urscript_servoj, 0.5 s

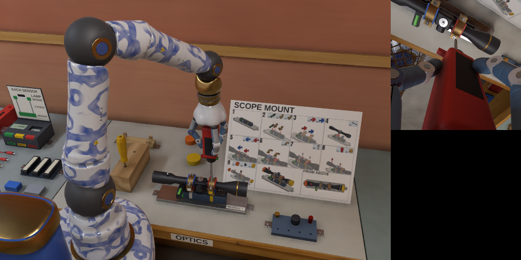R joints 14 8 -23 115 2 57 55, 361 -221 255, 0 -3 -100, -5 -100 3, 41, tips 0 -26 146, 25 17 146, -26 16 146. Torso joints 577. Base. Camera -491 -384 915, 80 19 -57, 22 -98 -3
servoj([0.2529, 0.1309, -0.3933, 2.0092, 0.0354, 0.9966, 0.9581])
rq_move(181)
set_thumb([0.000, -0.026, 0.146])
set_index([0.025, 0.017, 0.146])
set_middle([-0.026, 0.016, 0.146])
set_torso([0.577])
set_base([0.000, 0.000, 0.0000])

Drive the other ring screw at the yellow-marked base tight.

servoj([0.2515, 0.1325, -0.3944, 2.0245, 0.0308, 0.9839, 0.9661])
rq_move(207)
set_thumb([0.000, -0.005, 0.136])
set_index([-0.012, 0.000, 0.122])
set_middle([0.010, 0.000, 0.124])
